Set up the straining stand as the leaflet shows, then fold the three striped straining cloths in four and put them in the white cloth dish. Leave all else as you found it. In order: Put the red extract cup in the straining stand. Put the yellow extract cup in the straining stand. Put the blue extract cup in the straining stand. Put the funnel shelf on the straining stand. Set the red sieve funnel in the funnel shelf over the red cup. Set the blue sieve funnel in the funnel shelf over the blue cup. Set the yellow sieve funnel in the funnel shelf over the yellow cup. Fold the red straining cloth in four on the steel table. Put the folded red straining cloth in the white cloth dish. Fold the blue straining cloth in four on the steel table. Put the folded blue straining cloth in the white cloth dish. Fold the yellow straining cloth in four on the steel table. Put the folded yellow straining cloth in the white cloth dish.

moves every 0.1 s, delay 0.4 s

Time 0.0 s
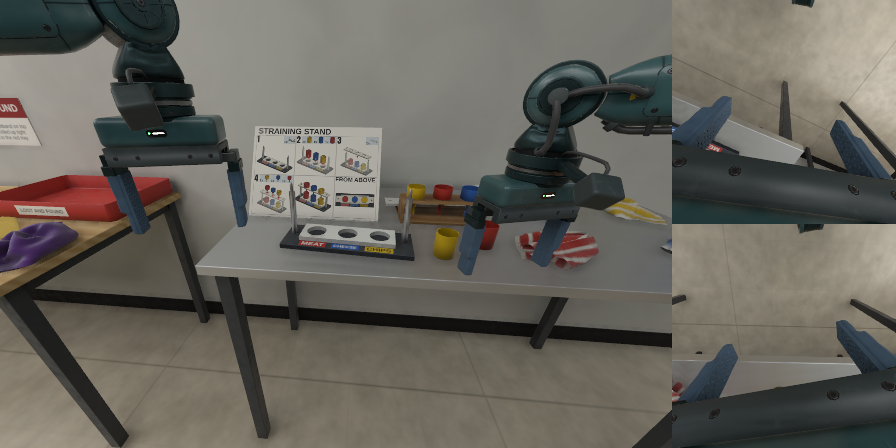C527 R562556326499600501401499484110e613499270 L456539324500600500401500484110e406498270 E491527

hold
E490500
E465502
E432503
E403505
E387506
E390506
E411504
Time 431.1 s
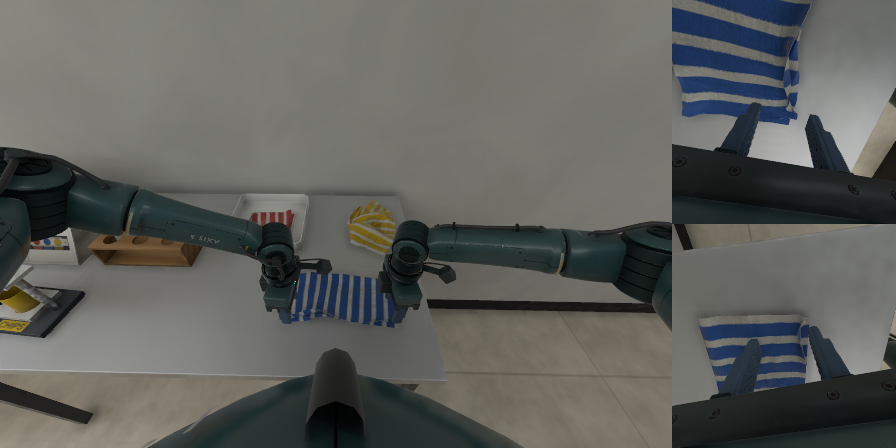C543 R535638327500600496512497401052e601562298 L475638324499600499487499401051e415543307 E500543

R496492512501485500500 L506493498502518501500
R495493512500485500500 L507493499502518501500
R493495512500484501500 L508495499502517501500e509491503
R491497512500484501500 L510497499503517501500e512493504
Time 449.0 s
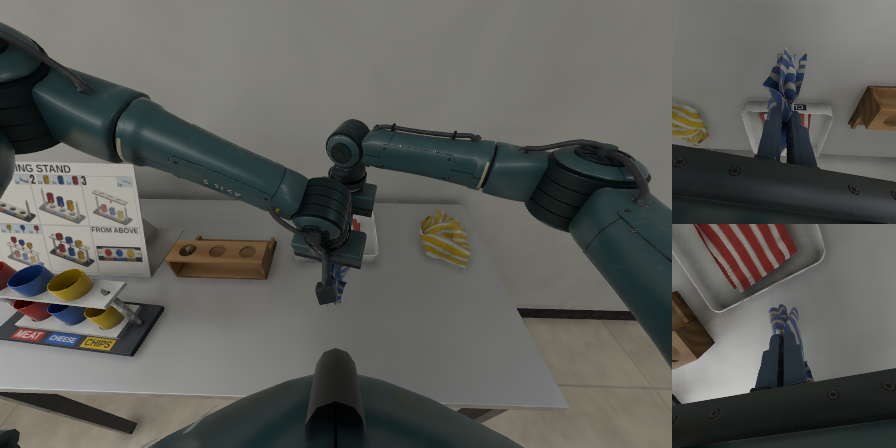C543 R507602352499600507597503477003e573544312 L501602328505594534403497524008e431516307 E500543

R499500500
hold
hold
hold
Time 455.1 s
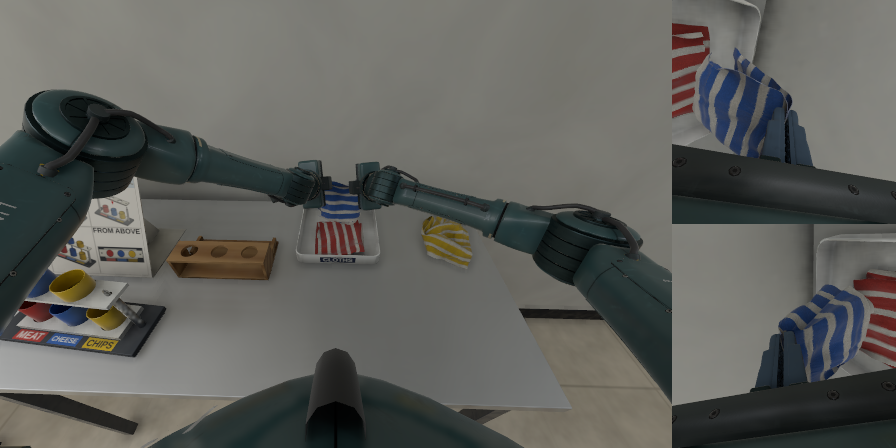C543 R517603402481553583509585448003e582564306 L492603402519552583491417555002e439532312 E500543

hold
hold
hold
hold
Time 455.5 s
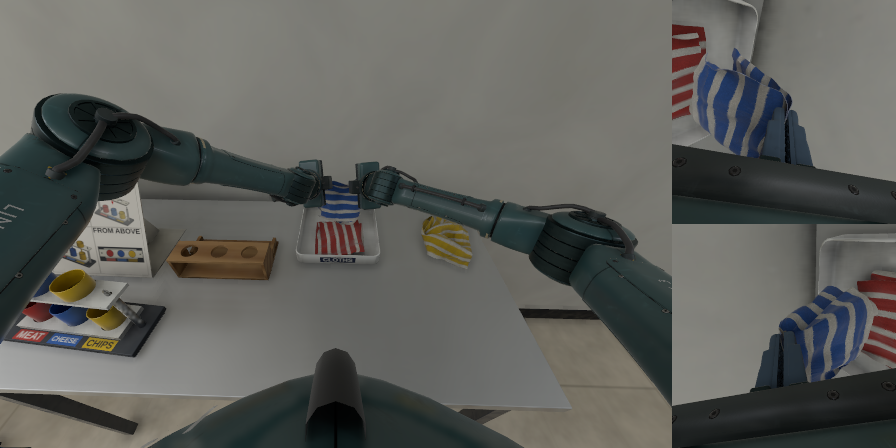C543 R517603403481552583509585449003e582564306 L493603403519552583491416554002e439532312 E500543

R500498500 L500499500
R500495499499499499500 L500497499500500499500
R501492499 L500494498499500498500
R501491498499499498500 L501493498498499498500
R500489498498498497500e502487503 L502491497498498498500
R500486498498498497500e502484504 L502489496498498497500
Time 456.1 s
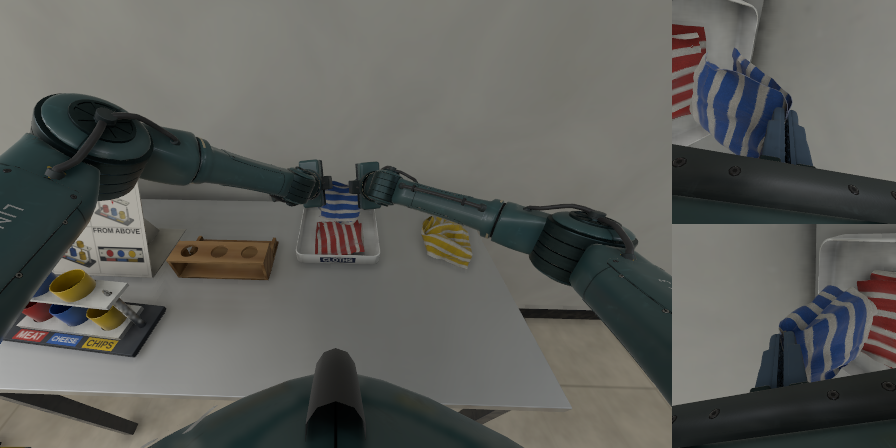C543 R517603403481552583509585449003e582564306 L493603403519552583491416554002e439532312 E500543

R500484497497498497500 L502487495498498496500
R500481496496497496500 L502485494497498495500
R501478495496497494500 L502484493496498494500
R501477493495497494500 L503482491495497494500
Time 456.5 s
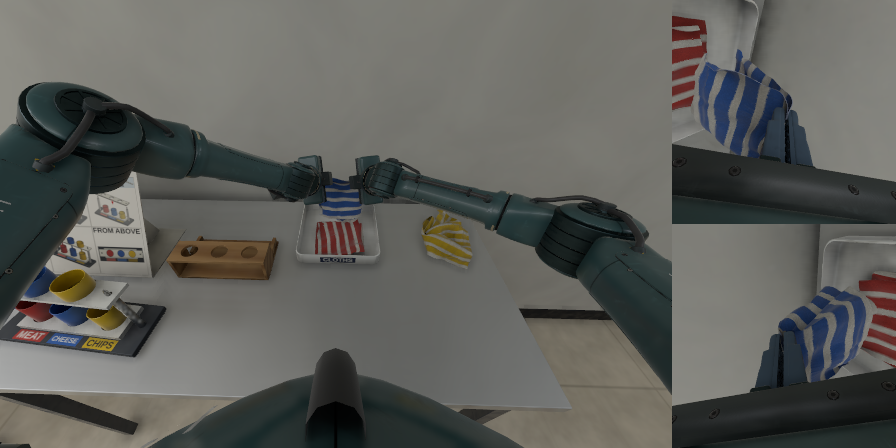C543 R517599402481555582513584447003e583560307 L493600402519553582488418556002e439529312 E500543

R502477492494496493500 L505483488494496493500
R502477490493495492500 L506484485493496491500
R502479488492495491500 L506487483493496490500
R503482486491495491500 L506490482492496491500
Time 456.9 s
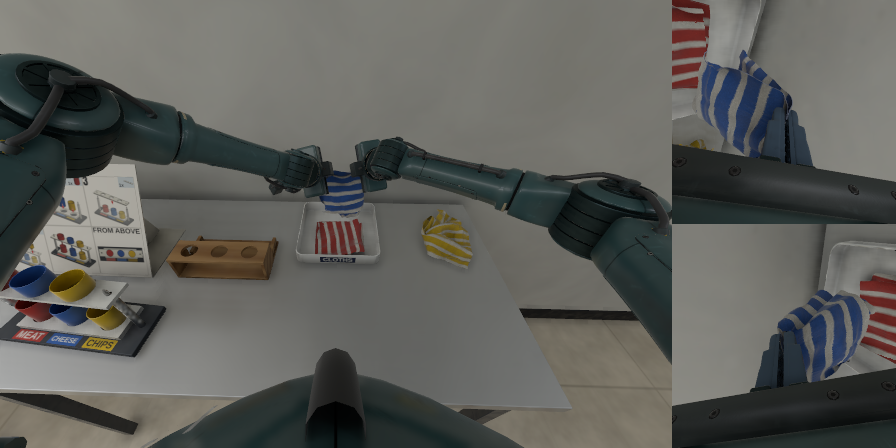C543 R517591400482560578520580443003e584552308 L494593399521555581480422559002e436523310 E500543

R504485485491495491500 L508493481491496491500
R505486484491495491500 L509494479491496490500
R504488483491495491500 L509495478492495490500
R504488481490495491500 L510496477492495490500
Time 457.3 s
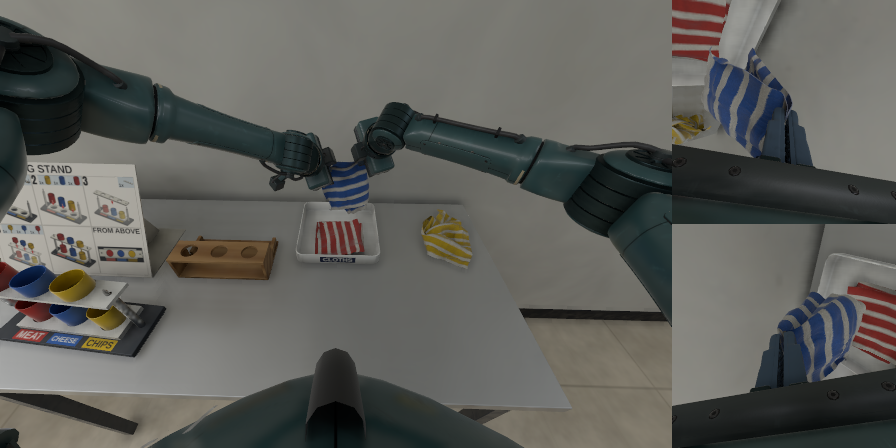C543 R518581396485570570534570437003e584543309 L496586393523560576466432565002e434516308 E500543

R506488480490495492500 L512496476492496490500
R507489479490495492500 L513495475492497490500
R507488478491496492500 L513495475493498490500
R506487477491497492500e499484498 L513494476493498490500
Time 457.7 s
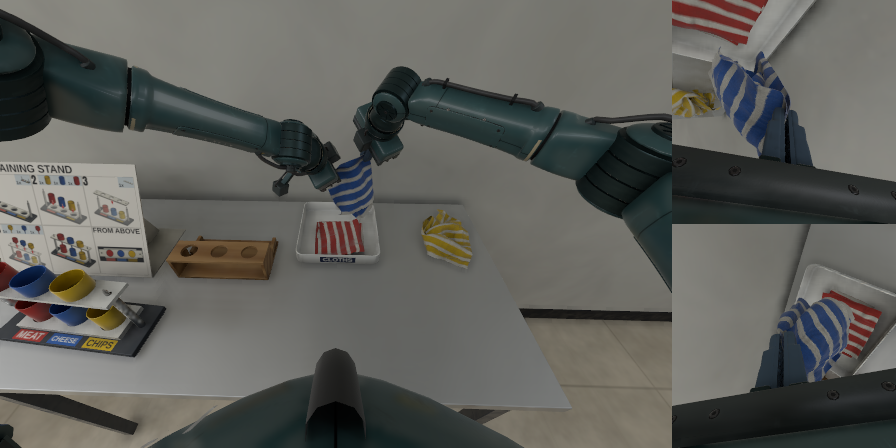C543 R520574389490581558548555432003e584536309 L500583384528566570453446570002e431512306 E500543

R507486477491498493500e499484498 L514493476494499490500
R507486477492499494500e499486498 L515493477496501490500
R507486477492500494500 L516494480497502489500
R506486478493500494500 L517494482498502488500
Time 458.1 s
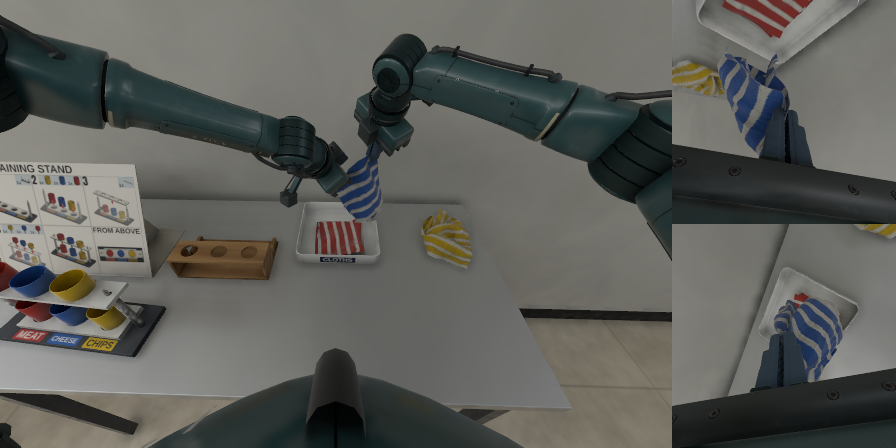C543 R523569379497589546559539429003e583531309 L505581372535569564442463572002e427511304 E500543

R505488481495500495500 L516495485500502488500
R505490483495501495500 L515496487501502489500
R505491486496501495500 L514496490502501490500
R503493487497500496500 L513497492502501491500
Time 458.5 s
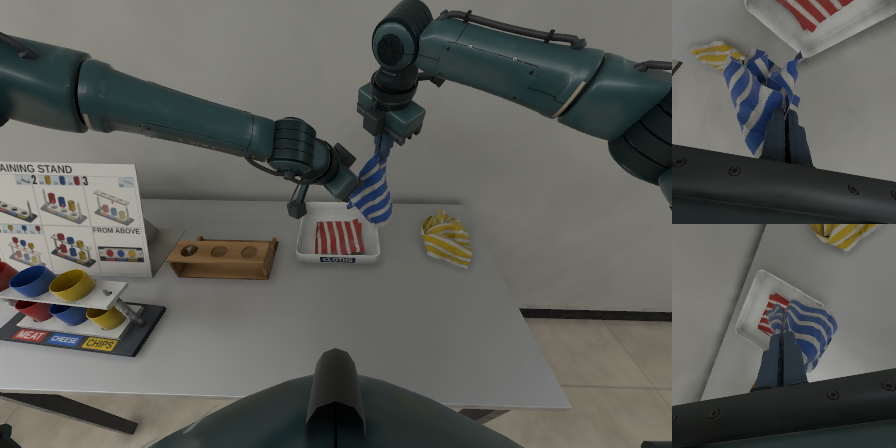C543 R526563369505594534563523426003e584525308 L512578362546567559437478575002e423512304 E500543

R503494489498500497500 L511497493502501492500
R503494491498501497500 L510497494502501493500
R503495492 L509498495502501494500
R502497493499500498500 L508498496502500495500
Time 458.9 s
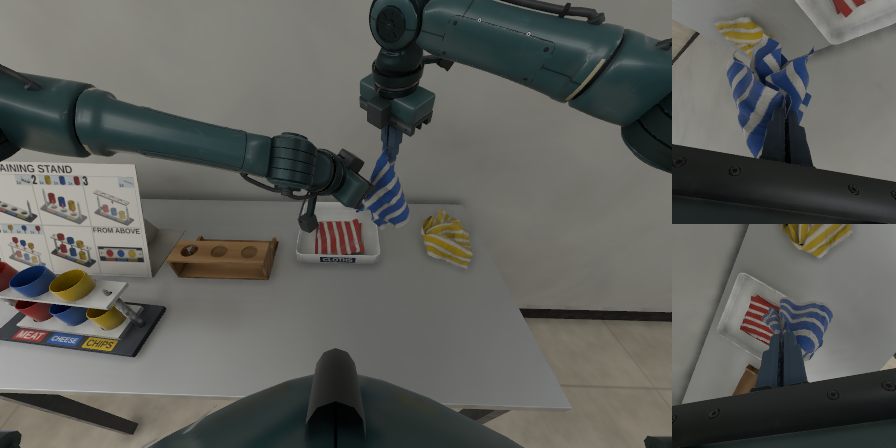C543 R528558361513595527564513425003e583521307 L519576357558557558436487576002e419520305 E500543

R502497494499500498500e500493498 L506498497501500496500
R501497496e500490497 L505498498501500496500
R501497497499500499500e500491497 L504499498501500497500
R501499498e499494498 L503500499501500498500
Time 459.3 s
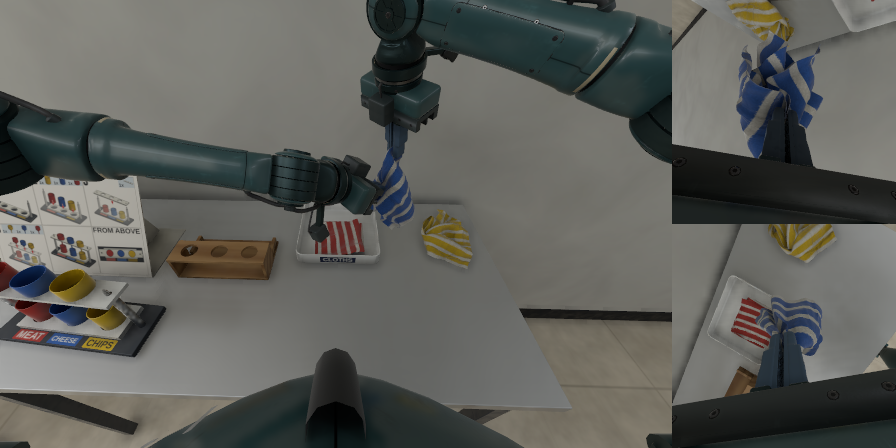C543 R529556356517595525564508424003e584519306 L524574354564549559436492576002e417528306 E500543

R500499499e499496499
L500500500
hold
hold
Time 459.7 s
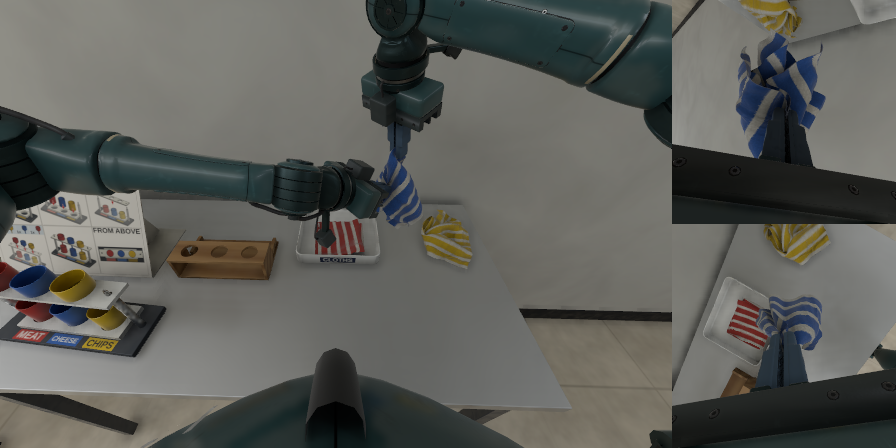C543 R530555355519595523565506424003e584516305 L526574353567544560436494576002e417533307 E500543

hold
hold
hold
hold
